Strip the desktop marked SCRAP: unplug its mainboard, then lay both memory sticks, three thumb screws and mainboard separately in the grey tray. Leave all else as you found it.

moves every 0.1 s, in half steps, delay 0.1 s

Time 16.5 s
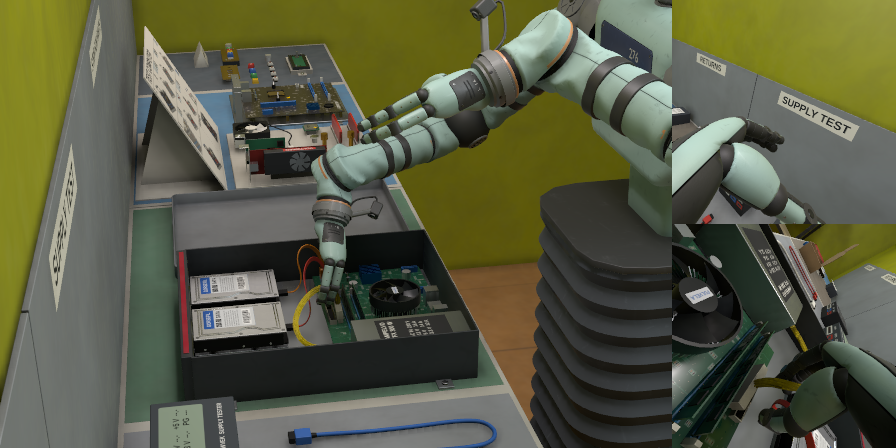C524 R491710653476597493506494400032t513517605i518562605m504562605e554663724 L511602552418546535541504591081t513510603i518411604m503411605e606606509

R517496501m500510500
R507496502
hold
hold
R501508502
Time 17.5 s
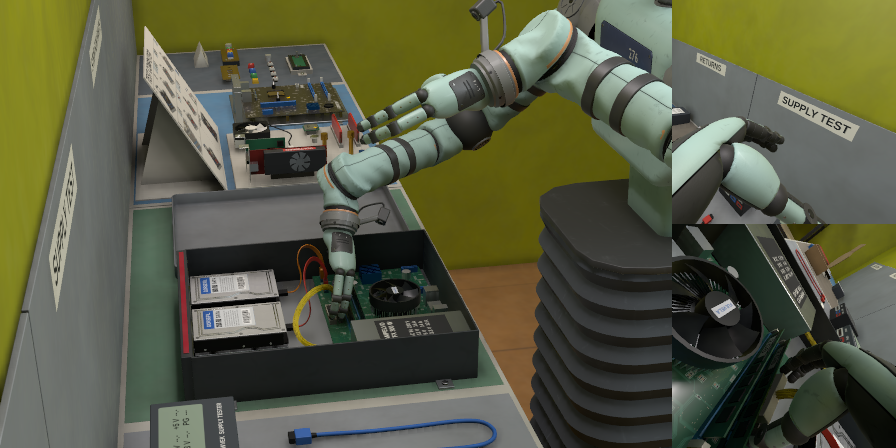C524 R495715653480598495507496400064t513501605i518577605m503577605e556664724 L511602552418546535541504591081t513510603i518411604m503411605e606606509

hold
R501496502
Rt500502500i500498500m500497500
Rt500508500i500492500m500492500
Rt500511500i500488500m500488500
Rt500511500i500488500m500488500
Rt500501500i500496500m500488500
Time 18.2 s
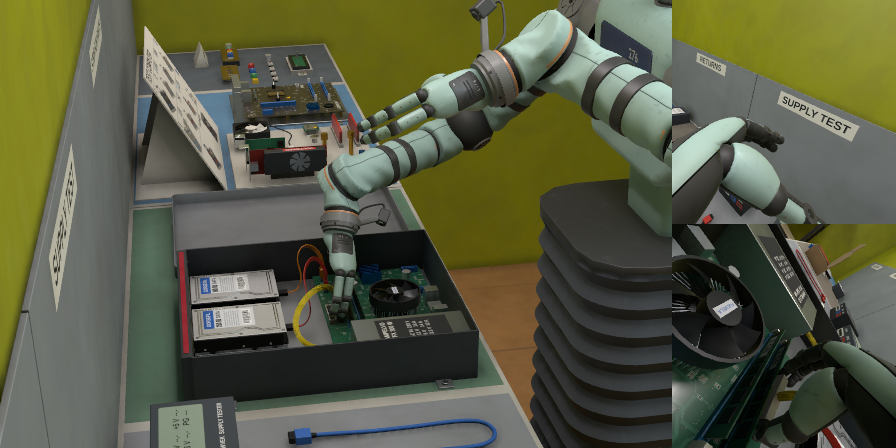C524 R496715653480598495507496400047t512508605i518570606m504566606e556664724 L511602552418546535541504591081t513510603i518411604m503411605e606606509

Ri500499500m500496500
Rt501508499i500495499m500501499
Rt501516499i499491499m500501499
Rt501520497i499487498m500498498
Rt501518498
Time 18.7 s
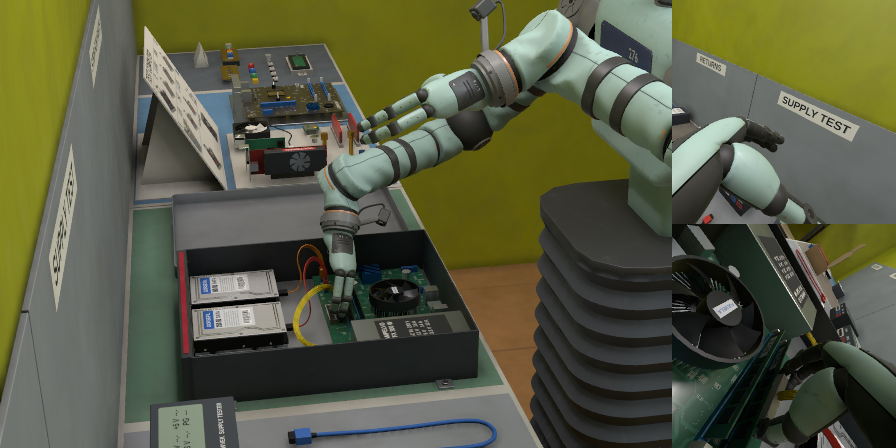C524 R496715653480598495507496400044t512509605i518570605m503562605e556664724 L511602552418546535541504591081t513510603i518411604m503411605e606606509

Rt502520497i500483498m500495499
hold
hold
R501482502
R497468503
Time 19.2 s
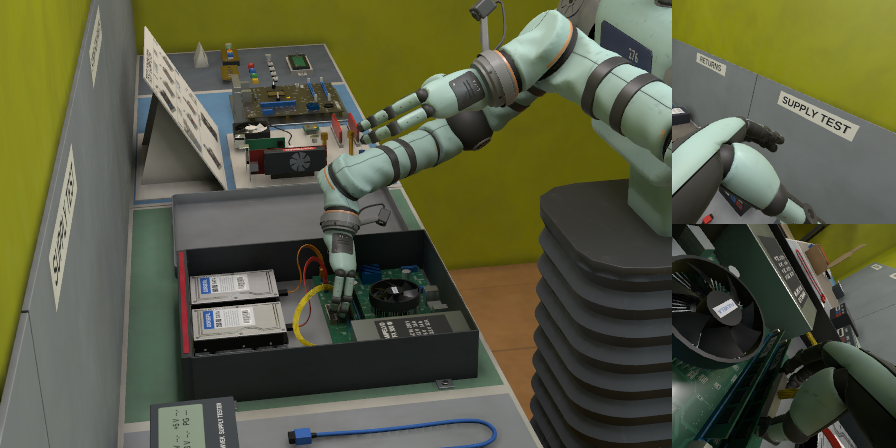C524 R496714653480598495506496400040t512511604i519570605m503557603e556664724 L511602552418546535541504591081t513510603i518411604m503411605e606606509

R483472502
R467484502500502500500
R466504503
R473520502500502500500
R486530502t504518497
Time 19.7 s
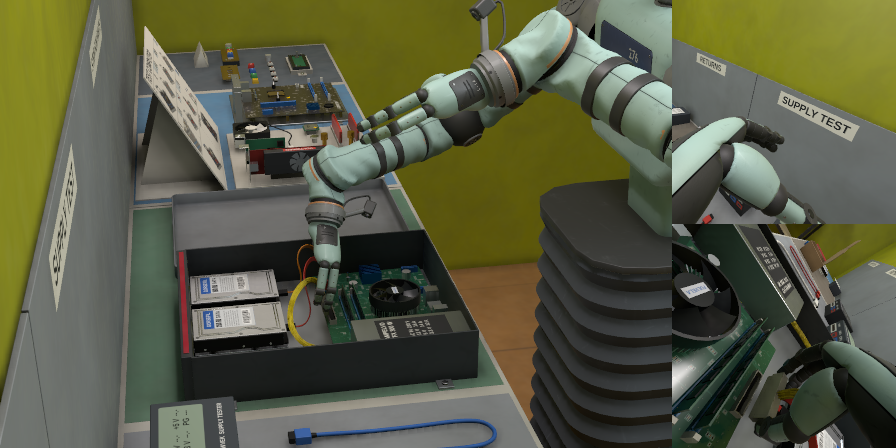C524 R489712653480598495505496400040t512511604i519571605m503557603e552661722 L511602552418546535541504591081t513510603i518411604m503411605e606606509

R497530503t502520496m500499500
R503520503
hold
hold
Rt503520496i498481497m500502501
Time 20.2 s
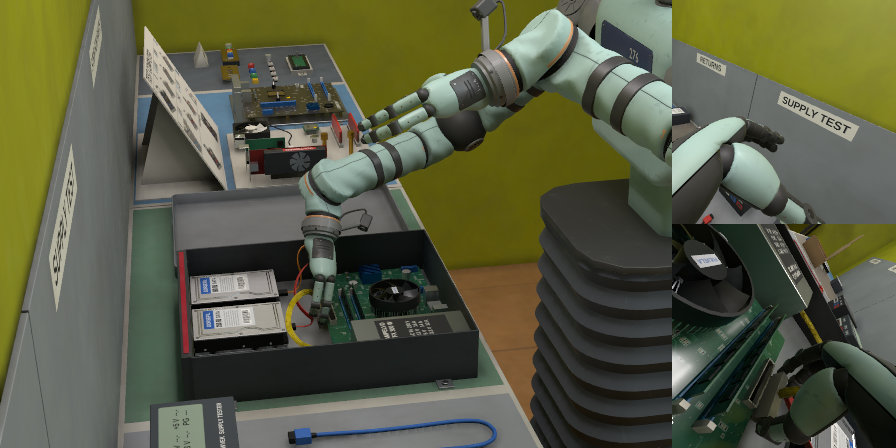C524 R488717653480598495505496400038t511512604i519571605m504554602e552663718 L511602553418546535541504591081t513510603i518411604m503411605e606606509

Rt503520497
Rt503512499i498487499m500507503
R501496502t502499501i499499501m500518504
Rt502489500i499507500m500524503
Rt502488500i500508500m500523501
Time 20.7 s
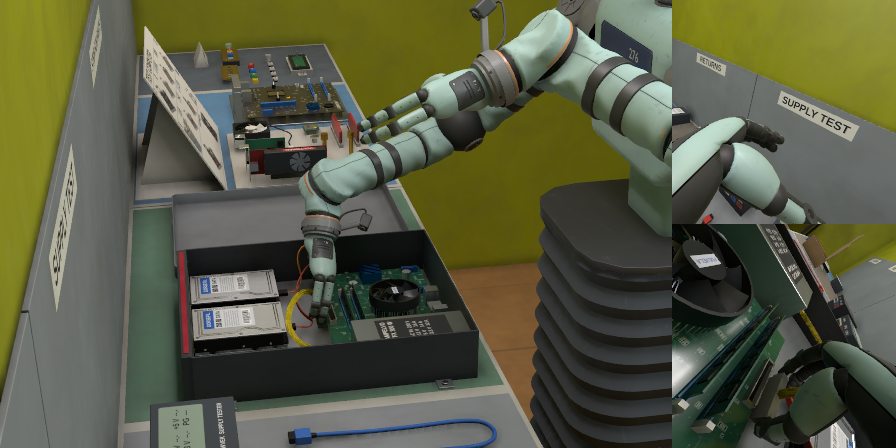C524 R488717653480598495505496400048t512508605i518573606m504565605e552662719 L511602552418545535541504591081t513510603i518411604m503411605e606606509

R500498500t501489499i500508499m500520499
Rt500495500i500503500m500514499
Rt500499500m500510499
Ri500499500m499506500
hold
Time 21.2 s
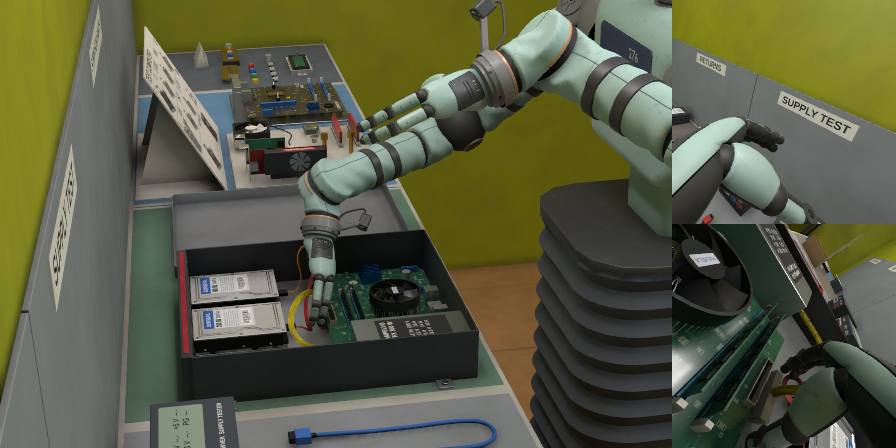C524 R487717653480598495505496400070t513499605i518579606m503585604e552662718 L511602552418546535541504591081t513510603i518411604m503411605e606606509

Rm499501501
R506490500m500500501
R513466502500500503500m500499501
R520440504498504504500m500499500
R528424510497514505500m500496500
R533422519494524505500m500496500
